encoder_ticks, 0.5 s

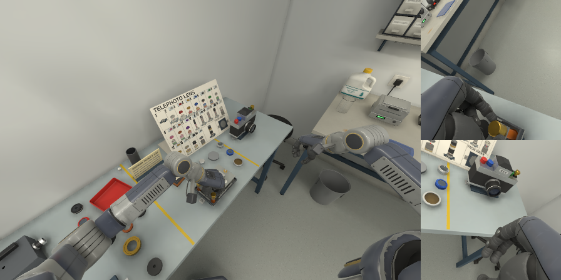R joints 86 73 -87 96 74 -58 -1, 484 -399 191, 0 0 -100, 99 17 0, 21, tips 14 29 124, 23 64 125, 7 65 125, -10 40 66, -21 39 60. L joints 18 40 -67 82 59 -69 -39, 432 -61 74, 0 0 -100, -8 100 0, 11, tips 16 -27 124, 16 -61 125, 7 -45 71, -9 -41 63, -22 -40 57. Torso joints 687. Base. Camera 114 -11 701, 70 -8 -71, -11 -99 0
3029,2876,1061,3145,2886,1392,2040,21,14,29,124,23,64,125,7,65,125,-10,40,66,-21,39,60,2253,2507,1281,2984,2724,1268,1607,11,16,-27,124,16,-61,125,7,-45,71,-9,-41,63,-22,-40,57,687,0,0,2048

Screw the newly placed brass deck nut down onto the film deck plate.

3028,2876,1061,3144,2886,1392,2040,21,15,29,124,23,65,126,7,65,125,-10,40,65,-21,40,59,2253,2507,1282,2982,2724,1268,1606,0,11,-40,122,20,-49,123,7,-45,71,-9,-41,63,-22,-40,57,687,0,0,2048
